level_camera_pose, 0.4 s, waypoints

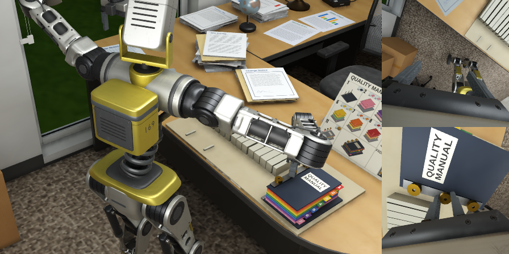R 382 1130 1297, 0 100 0, -37 0 -93, 25. L -249 791 1674, 0 100 0, 84 0 -54, 110. Base. Camera 1972, 1 59 81, 100 -2 0
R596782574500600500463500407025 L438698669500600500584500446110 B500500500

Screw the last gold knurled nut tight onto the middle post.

R596783574500600500406500466000
